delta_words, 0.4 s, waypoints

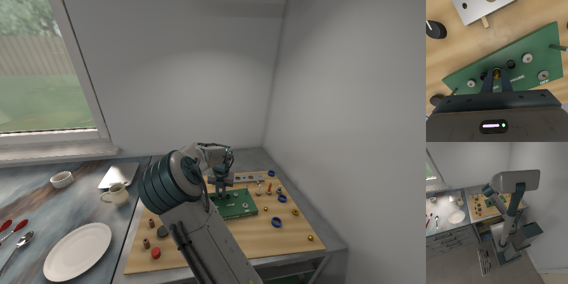R 35 568 537, 0 100 1, 98 0 -19, 16. Base. Camera 1540, 0 48 88, 100 0 0

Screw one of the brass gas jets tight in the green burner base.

R right 1 down 1 ccw 16 open 15
